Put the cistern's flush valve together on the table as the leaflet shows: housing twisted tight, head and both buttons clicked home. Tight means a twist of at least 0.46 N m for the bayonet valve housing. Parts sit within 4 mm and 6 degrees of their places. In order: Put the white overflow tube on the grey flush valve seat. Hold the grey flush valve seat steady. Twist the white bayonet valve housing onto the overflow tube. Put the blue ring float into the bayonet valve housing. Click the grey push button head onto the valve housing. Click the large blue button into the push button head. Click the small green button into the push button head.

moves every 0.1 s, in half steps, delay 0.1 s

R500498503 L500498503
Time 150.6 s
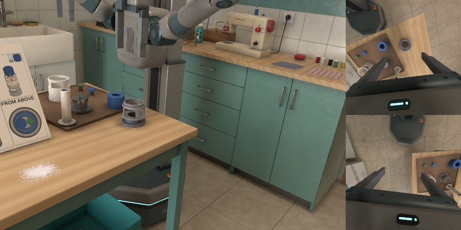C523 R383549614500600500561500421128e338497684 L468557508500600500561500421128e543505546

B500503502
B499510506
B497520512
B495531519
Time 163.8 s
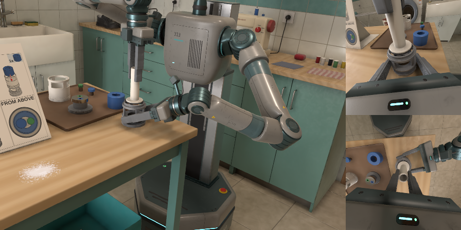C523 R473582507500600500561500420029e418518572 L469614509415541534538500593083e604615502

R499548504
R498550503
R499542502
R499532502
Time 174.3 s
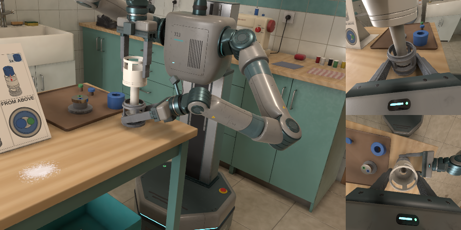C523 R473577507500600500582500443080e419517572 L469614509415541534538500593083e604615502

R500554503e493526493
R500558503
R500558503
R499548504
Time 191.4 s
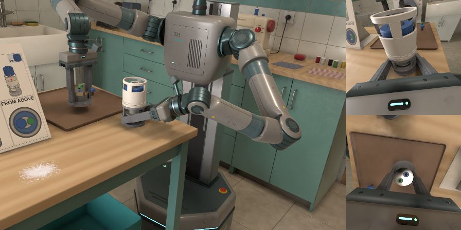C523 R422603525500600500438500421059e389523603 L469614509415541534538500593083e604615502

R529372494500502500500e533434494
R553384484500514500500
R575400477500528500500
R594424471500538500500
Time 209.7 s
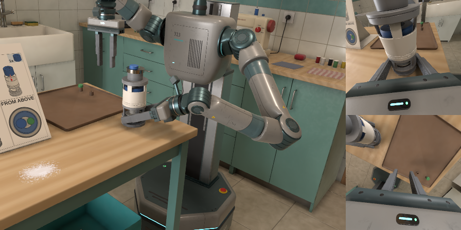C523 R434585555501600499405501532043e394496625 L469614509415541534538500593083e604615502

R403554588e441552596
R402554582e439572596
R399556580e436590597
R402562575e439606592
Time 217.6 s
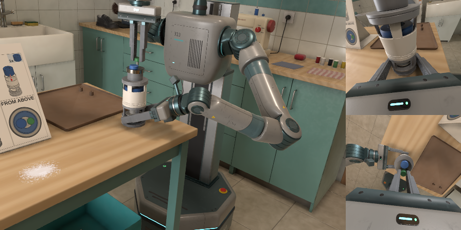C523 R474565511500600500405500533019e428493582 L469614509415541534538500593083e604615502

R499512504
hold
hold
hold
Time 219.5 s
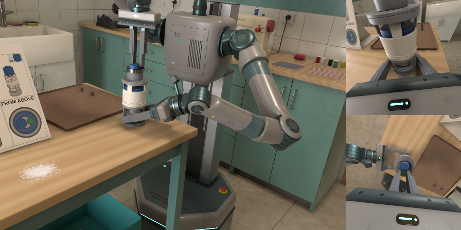C523 R474569511500600500405500533019e427494582 L469614509415541534538500593083e604615502

hold
R499496502
R500502503500500500512
hold
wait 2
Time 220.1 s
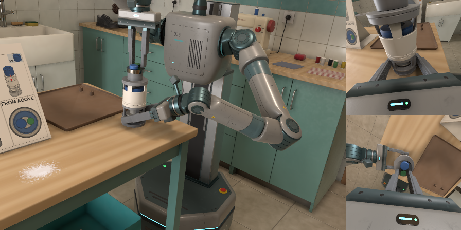C523 R474569511500600500405500533031e427494582 L469614509415541534538500593083e604615502

R498496503 L500498503500500500525
R498476503
R498450506
R500418514
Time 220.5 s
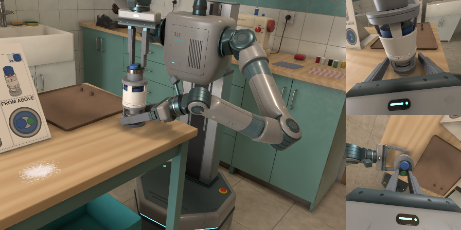C523 R474566511500600500405500533031e428493583 L469614509415541534538500593108e604615502

R501400530 L502496501
R500408562 L522494493
R500430586 L546488484
R500458589 L580482471
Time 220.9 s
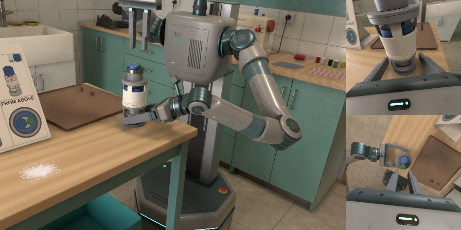C523 R474552517500600500405500533031e427486590 L471614508415541534538500593108e607614502

R501476574 L601474462
R501490547 L608458459
L598440462
L570432474
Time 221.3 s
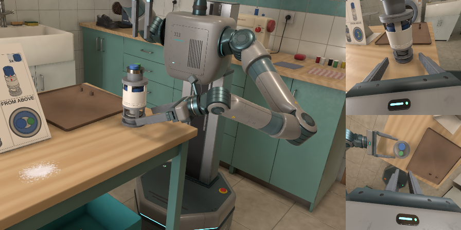C523 R475548528500600499405500533031e424483597 L488609501415541534537500593108e623607504

L543438484
L521458495
L507478500
hold
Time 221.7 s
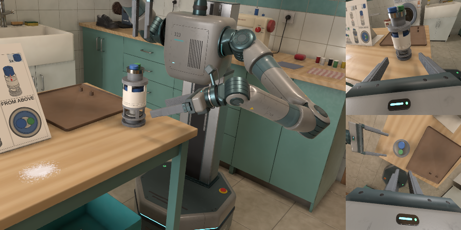C523 R474548528500600500405500533031e424483597 L495600498415541534538500593108e626602504

hold
hold
hold
hold
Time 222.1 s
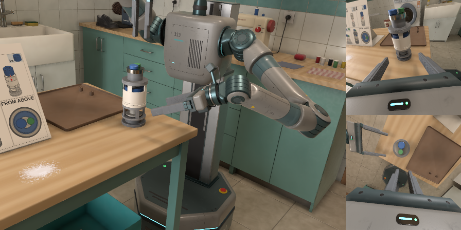C523 R475548528500600500405500533031e424483597 L495599498415541534538500593108e626602504

hold
hold
hold
hold
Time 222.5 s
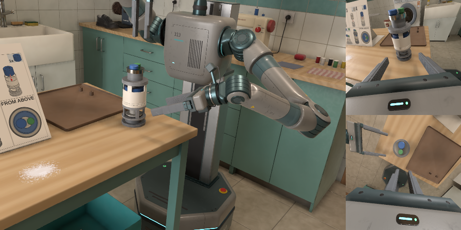C523 R475548528500600500405500533031e424483597 L495599498415541534538500593108e626602504

hold
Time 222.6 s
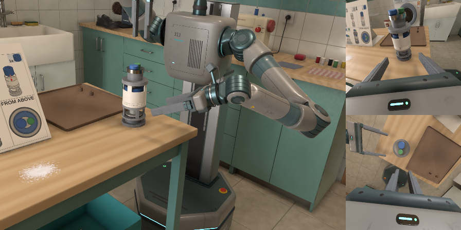C523 R475548528500600500405500533031e424483597 L495599498415541534538500593108e626602504

hold
hold
L500498503
done
